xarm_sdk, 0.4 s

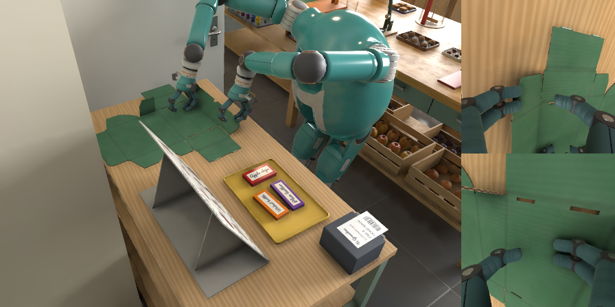R 587 -204 13, 35 11 -93, -88 -31 -36, 43, tips 0 -31 130, 12 29 130, -12 29 130. L 461 -18 42, 33 5 -94, 93 15 33, 44, tips 0 31 130, 12 -30 131, -12 -30 130. Base. Camera 1040 993 888, -38 -66 -65, -87 48 2
right.set_servo_cartesian([587.0, -204.2, 12.7, -158.8, -0.8, -70.7])
right.set_gripper_position(290)
right.move_thumb(0.0, -31.3, 129.6)
right.move_index(11.5, 29.0, 130.0)
right.move_middle(-11.5, 28.7, 129.8)
left.set_servo_cartesian([461.3, -17.8, 42.5, 160.7, 0.1, 98.9])
left.set_gripper_position(294)
left.move_thumb(0.0, 30.9, 129.7)
left.move_index(11.5, -30.0, 130.6)
left.move_middle(-11.5, -29.6, 129.7)
base.move(0.0, 0.0, 0.0)

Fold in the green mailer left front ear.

right.set_servo_cartesian([587.0, -204.2, 4.1, -158.8, -0.8, -70.8])
right.set_gripper_position(295)
right.move_thumb(0.0, -30.4, 129.1)
right.move_index(11.5, 30.1, 131.3)
right.move_middle(-11.5, 29.9, 130.6)
left.set_servo_cartesian([470.4, -19.9, 32.3, 160.9, 0.0, 93.0])
left.set_gripper_position(293)
left.move_thumb(0.0, 30.7, 129.9)
left.move_index(11.5, -30.5, 131.3)
left.move_middle(-11.5, -30.4, 131.2)
base.move(0.0, 0.2, 0.0)
